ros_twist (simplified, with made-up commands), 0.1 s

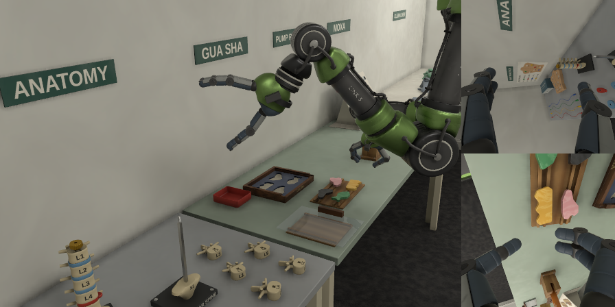R 284 -410 109, 22 -20 -96, 95 -16 25, 48, tips 0 -33 130, 12 32 131, -12 32 131. L 570 372 504, 91 28 -32, -30 -10 -95, 126, tips 0 75 145, 12 -74 147, -12 -74 147. Base. Camera 257 1191 722, 32 -89 -33, -95 -32 -6

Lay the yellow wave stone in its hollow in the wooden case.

right_twist: {linear: {x: 0.000, y: 0.000, z: 0.000}, angular: {x: 0.00, y: 0.00, z: 0.00}}
right_gripper: {position: 0.048}
right_thumb: {thumb_x: 0.000, thumb_y: 0.000, thumb_z: 0.000}
right_index: {index_x: 0.000, index_y: 0.000, index_z: 0.000}
right_middle: {middle_x: 0.000, middle_y: 0.000, middle_z: 0.000}
left_twist: {linear: {x: 0.000, y: 0.000, z: 0.000}, angular: {x: 0.00, y: 0.00, z: 0.00}}
left_gripper: {position: 0.126}
left_thumb: {thumb_x: 0.000, thumb_y: 0.000, thumb_z: 0.000}
left_index: {index_x: 0.000, index_y: 0.000, index_z: 0.000}
left_middle: {middle_x: 0.000, middle_y: 0.000, middle_z: 0.000}
cmd_vel: {linear: {x: 0.044, y: -0.014}, angular: {z: 0.00}}
